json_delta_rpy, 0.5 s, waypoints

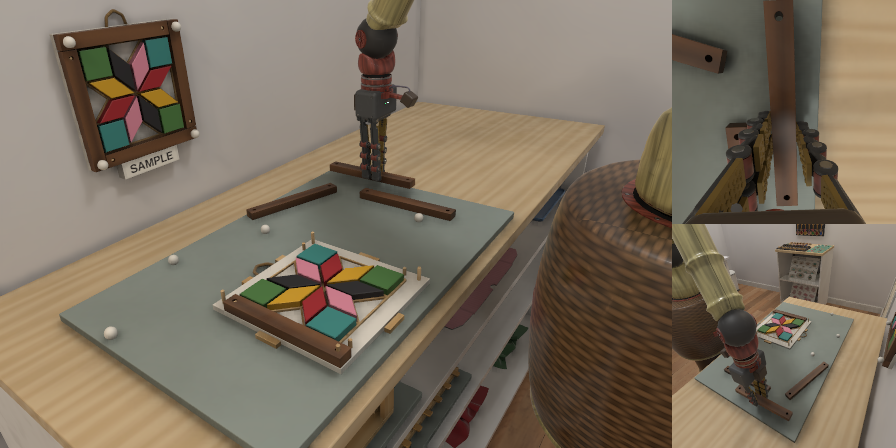R 647 -179 64, 1 0 -100, 9 -100 0, 24. Base. Camera 17 668 477, 59 -66 -46, -76 -65 -4

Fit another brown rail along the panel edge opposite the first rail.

{"arm": {"position": {"x": -53.2, "y": 84.3, "z": 40.2}, "rotation": {"roll": 0.0, "pitch": 0.5, "yaw": -0.3}, "grip": 0.00}, "base": {"forward": 0.3, "left": 0.2, "turn_left": 0.0}}
